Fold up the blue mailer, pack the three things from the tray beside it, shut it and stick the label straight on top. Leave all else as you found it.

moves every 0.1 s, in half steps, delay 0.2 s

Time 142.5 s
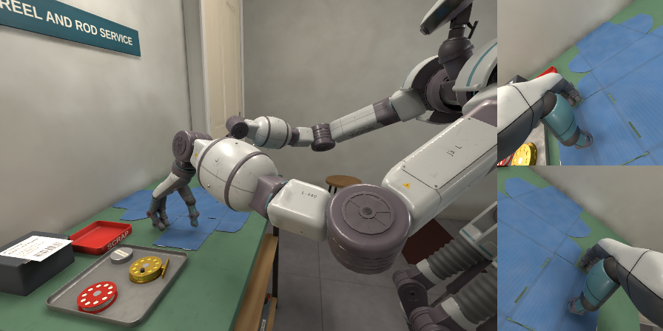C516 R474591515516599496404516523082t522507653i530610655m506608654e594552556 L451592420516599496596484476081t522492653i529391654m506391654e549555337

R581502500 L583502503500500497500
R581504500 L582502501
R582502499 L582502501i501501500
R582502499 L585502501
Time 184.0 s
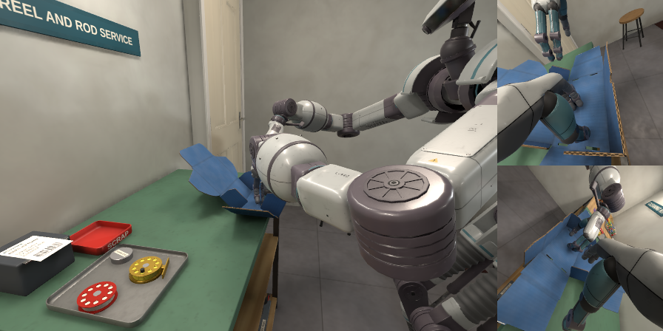C516 R525567511469595509473500404119t521479648i530637649m506638650e637540589 L514594456500600499517499401050t521479653i530409654m506408654e549541323

R596504510493500476500 Lt501494500m500501500
R596506510492500477500 Li500502501
R596506510492500477500
R592510509495498477500
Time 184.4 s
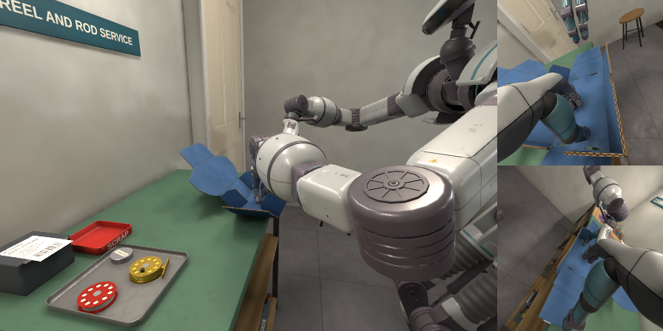C516 R548567512484599504473500404119t521479648i530637649m506638650e652533595 L514594456500600499517499401050t521479653i529409654m506408654e548541323

R585518507495498477500 Li500501500
R565538504495500483500 Lt501495500i501500500m500499500
R533570499497500489500e528494503 Lt500497500
R509594494e507516496
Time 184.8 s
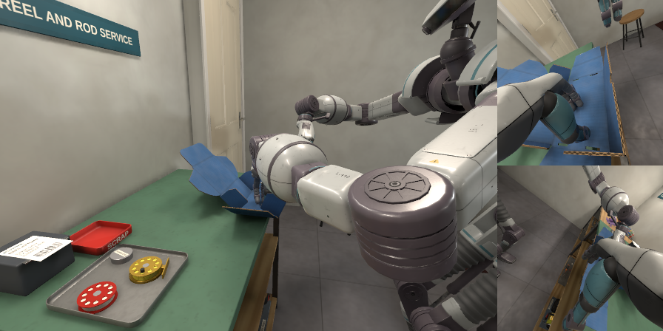C516 R567570513497600501473500404119t521479648i530637649m506638650e665526598 L514594456500600499517499401050t521479653i529409654m506409654e549541323

R496604493
R494588494 Lt500496500
R496546499 Lt500495500i500501500
hold
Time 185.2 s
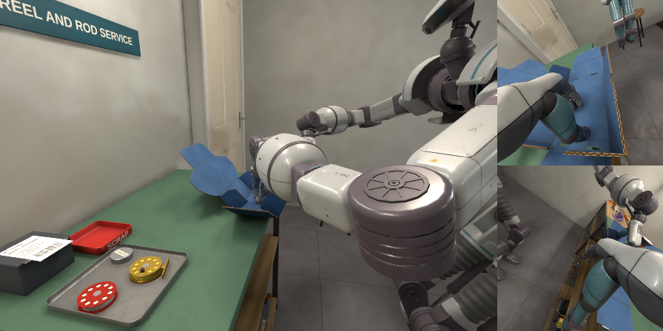C516 R568590512500600500474500404119t521479648i530637649m506638650e666532596 L514594456501600499517499401050t521479653i530409654m506408654e549541323

hold
R496502501 Lt500494500
hold
R493504501 Li500502500m500501500
R476506507
R459508515
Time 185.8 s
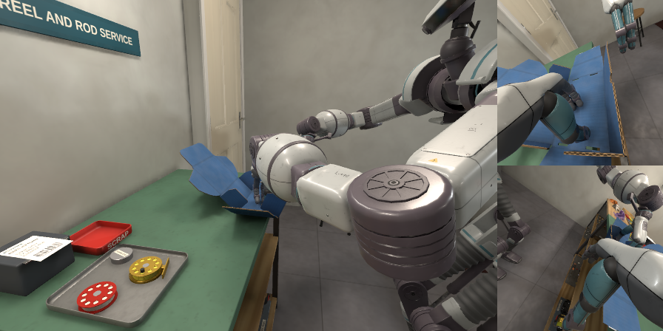C516 R568591512500600500473500404119t521479648i530637649m506638650e666532596 L514594456500600499517499401050t521479653i530409654m506408654e548541323

R454506525
R458504535
R460498533m500500501
R457496528
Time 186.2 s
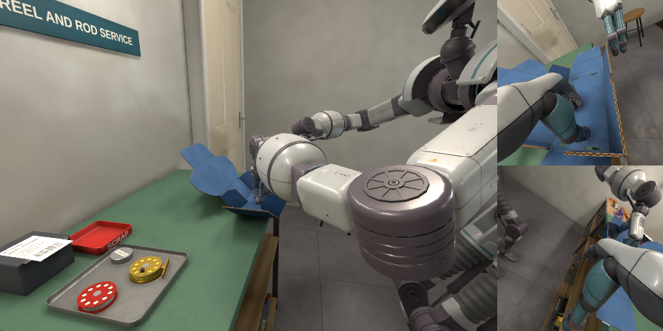C516 R561592516500600500474500404119t521479648i530637649m506638650e661535595 L514594456501600499517499401050t521479653i530409654m506409654e548541323

R452494519 Li500501501
R447494512m500499500 Lt501495500
R446494502500502497500
R446496491 Lm500499500
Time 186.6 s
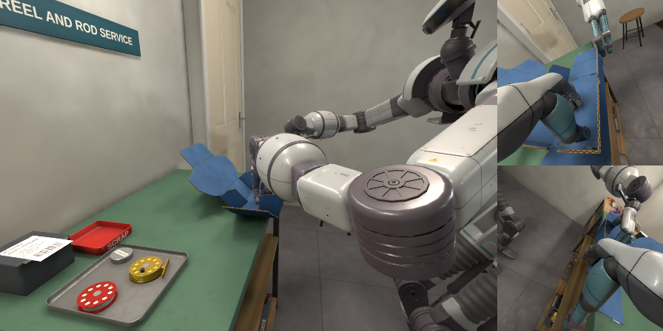C516 R552590521500600500474500403119t521479648i530637649m506638651e655538593 L514594456500600499517499401050t521479653i530409654m506409654e549541323

R448496481499500493500e441516482 Lt500496500
R451498472497500489500m499501500 Lt500497500i500499500
R454500461496502487500
R460502453496502484500m498502499
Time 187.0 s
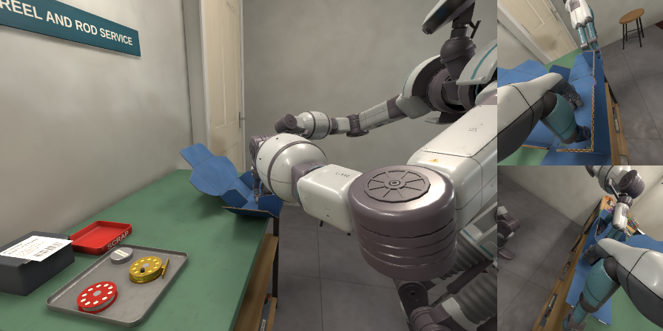C516 R542588518504600499474500403119t521479648i530637649m507636651e642543589 L514594456500600499517499401050t521479653i529409654m506408654e549541323

R467508443496500482500 Lt501496500i500500501
R476512437495500480500 Lt501494500i500501501
R494518436496500487500m500501500 Li500502500m500501500
R509520441i500503499m501500500
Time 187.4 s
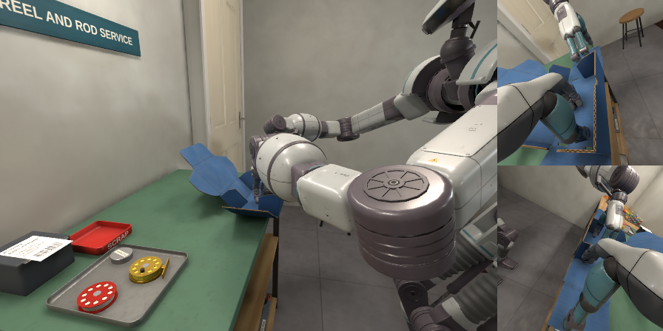C516 R535589507516599496474500404119t521479648i530635650m505637650e628548581 L514594457500600499517499401050t521479653i529409654m506408654e549541323

R511514462 Li500501500
R503502489e500496503 Lt500495500m500499500
R494464514e500478511
R488424531i501501500e494464514
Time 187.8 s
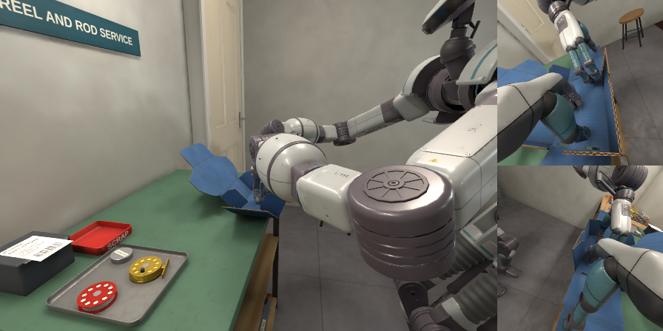C516 R537591497520598495473500404119t521479648i529637649m506638650e626550579 L514594456501600499517499401050t521479653i529409654m506409654e548541323

R484406541499502499500e493458515
R485412545499504499500t500498499i501502499m500501499e497460517
R493438559500512497500t500495497i500504497m500505497e522464526 Lm500501500
R503466575500524497500t501492495i500507494m500508494
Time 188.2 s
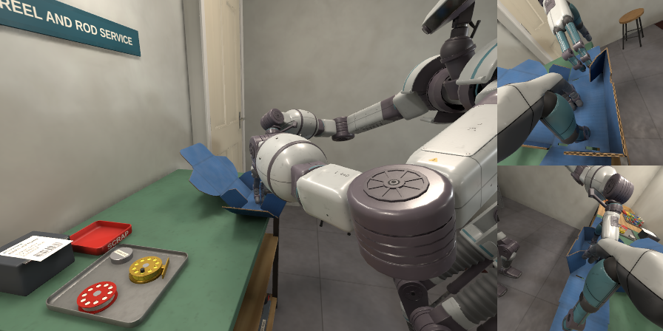C516 R536575503519598494472500404119t521479648i530638649m506638650e625542583 L514594456501600499517499401050t521479653i529409654m506408654e549541323

R507490582499532499500t503492496i500507495m500507495
R506506578496534496500t499495497 Lt501494500
R500520555492534491500t498498498m500502499
R491528531487532487500t498500499 Lt501495500
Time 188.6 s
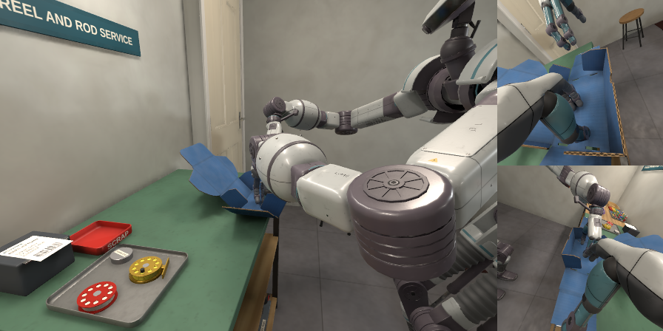C516 R537567519519598490455499411119t523471643i530645644m506645645e637537590 L514594456501600499517499401050t521479653i529409654m506409654e549541323

R488534517486530486500t500500499
R488538511485530484500 Lm500499501
R489538508485530484500
R489538508483530486500e523506503 Li500501500m500499500
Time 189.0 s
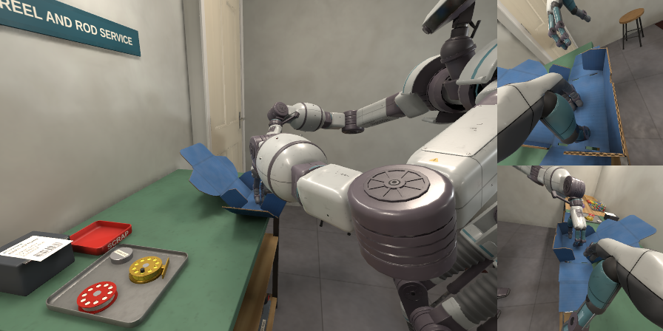C516 R536572524524594476435497424119t521470642i530646643m506646644e644538591 L514594456501600499517499401050t521479653i529409654m506409654e549541323

R488536511483530486500 Lt500496500
R490536513485528487500
R493524507492518491500
R496512501496508496500 Lt501495500
